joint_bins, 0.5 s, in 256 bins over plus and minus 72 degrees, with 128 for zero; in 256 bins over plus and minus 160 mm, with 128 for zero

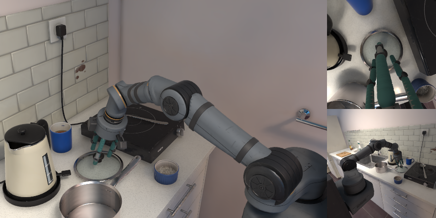R joints -70 81 66 51 -13 49 -42, 709 29 64, 35 -7 -94, 28 -95 17, 58. Torso joints 864. Base. Camera 62 837 842, 39 -78 -49, -87 -49 8

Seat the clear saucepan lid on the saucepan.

129 127 131 127 128 125 129 36 129 128 128 128
